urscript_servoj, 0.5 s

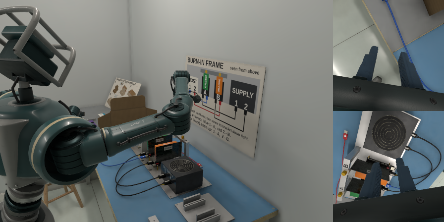R joints 99 24 -82 65 -88 105 117, 565 -163 289, -1 -1 -100, -97 -26 1, 26. L joints 72 85 -91 126 -125 68 78, 391 389 90, 34 16 -92, 48 -88 3, 36. Torso joints 420. Base. Camera -178 -790 669, 69 66 -31, 69 -72 0
servoj([1.7234, 0.4261, -1.4246, 1.1385, -1.5326, 1.8297, 2.0366]) # right
rq_move(195) # right
servoj([1.2599, 1.4921, -1.5931, 2.2035, -2.1790, 1.1893, 1.3691]) # left
rq_move(172) # left
set_torso([0.420])
set_base([0.000, 0.000, 0.0000])

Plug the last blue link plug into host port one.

servoj([1.7232, 0.4249, -1.4252, 1.1357, -1.5332, 1.8294, 2.0347]) # right
servoj([1.2615, 1.5002, -1.5292, 1.8670, -1.9140, 1.2410, 1.3033]) # left
